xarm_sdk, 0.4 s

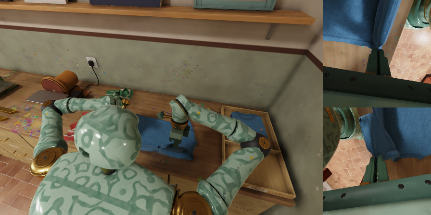R 365 -139 155, -14 1 -99, 99 1 -14, 4. L 371 187 69, -17 0 -98, -98 -1 17, 2. Base. Camera -14 -197 738, 69 23 -68, 30 -95 -1
right.set_servo_cartesian([364.7, -139.2, 154.7, -172.1, -0.4, 90.5])
right.set_gripper_position(31)
left.set_servo_cartesian([371.1, 187.2, 69.0, 170.0, -0.1, -89.7])
left.set_gripper_position(19)
base.move(0.0, 0.0, 0.0)

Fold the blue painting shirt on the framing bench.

right.set_servo_cartesian([349.1, -139.4, 137.5, -169.9, -0.5, 90.5])
right.set_gripper_position(42)
left.set_servo_cartesian([362.9, 187.5, 65.9, 169.9, -0.1, -89.7])
left.set_gripper_position(0)
base.move(0.0, 0.1, 0.0)
